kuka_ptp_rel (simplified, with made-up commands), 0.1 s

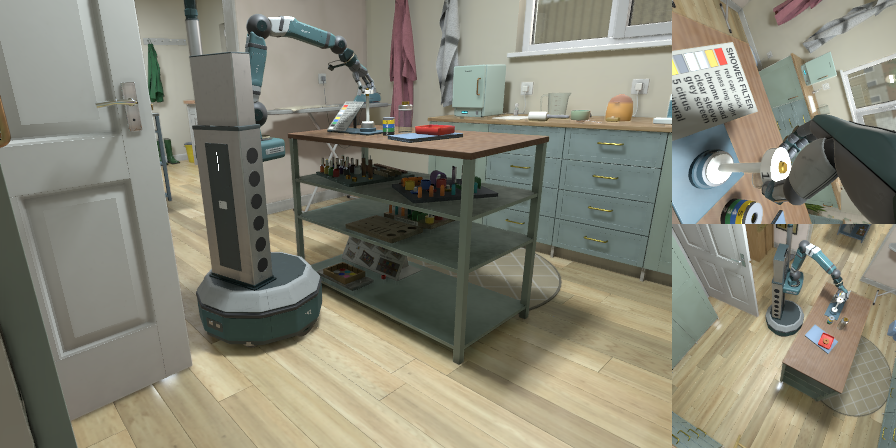R joints 30 3 104 30 -37, 521 -277 1018, -1 -41 -91, 100 -3 0, 47, tips 15 17 124, 21 79 125, 4 79 125. Torso joints 460. Base. Camera -1295 -1372 1050, 77 55 -30, 57 -82 -4

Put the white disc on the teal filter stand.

PTP_REL {A1 0.00, A2 0.80, A3 1.91, A4 -2.71, A5 0.00}
GRIP(32.1)
